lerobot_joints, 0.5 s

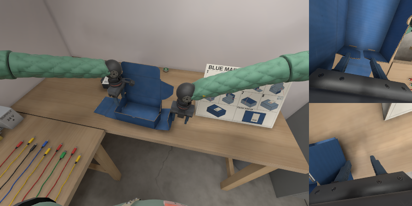R joints 94 41 -120 125 -104 66 -78, 566 -123 41, -1 0 -100, -26 -96 0, 58. L joints 91 51 -109 117 82 -74 -39, 665 220 86, 0 1 -100, -96 27 0, 60. Torso joints 761. Base. Head 2 48. Camera 136 2 658, 67 2 -75, 3 -100 0
{"right_j1.pos": 94.2, "right_j2.pos": 40.8, "right_j3.pos": -120.2, "right_j4.pos": 125.5, "right_j5.pos": -103.8, "right_j6.pos": 65.9, "right_j7.pos": -78.0, "right_grip.pos": 52, "left_j1.pos": 91.2, "left_j2.pos": 51.1, "left_j3.pos": -109.3, "left_j4.pos": 116.7, "left_j5.pos": 81.8, "left_j6.pos": -73.8, "left_j7.pos": -38.9, "left_grip.pos": 54, "t1.pos": 760.7, "forward.pos": 0.0, "left.pos": 0.0, "turn_left.pos": 0.0, "pan.pos": 2.0, "tilt.pos": 48.0}

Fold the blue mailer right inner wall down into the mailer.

{"right_j1.pos": 94.3, "right_j2.pos": 43.0, "right_j3.pos": -114.2, "right_j4.pos": 129.5, "right_j5.pos": -98.7, "right_j6.pos": 59.5, "right_j7.pos": -78.0, "right_grip.pos": 54, "left_j1.pos": 90.0, "left_j2.pos": 50.5, "left_j3.pos": -109.9, "left_j4.pos": 115.5, "left_j5.pos": 82.4, "left_j6.pos": -73.1, "left_j7.pos": -39.9, "left_grip.pos": 53, "t1.pos": 758.7, "forward.pos": -0.1, "left.pos": 0.0, "turn_left.pos": 0.0, "pan.pos": 2.1, "tilt.pos": 47.9}
